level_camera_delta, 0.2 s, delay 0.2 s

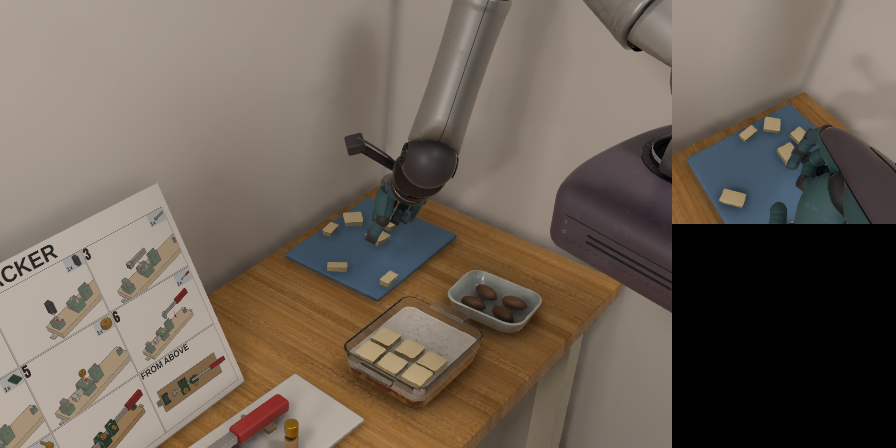R 80 852 1277, -35 94 1, 18 5 98, 22, tips 17 21 106, 17 73 107, 6 43 74, -10 40 66, -22 39 59. Camera 935, 2 55 83, 100 -3 0

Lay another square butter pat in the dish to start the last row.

R479509610505471501501t500500500i500500500m500500500r500500499l500500500
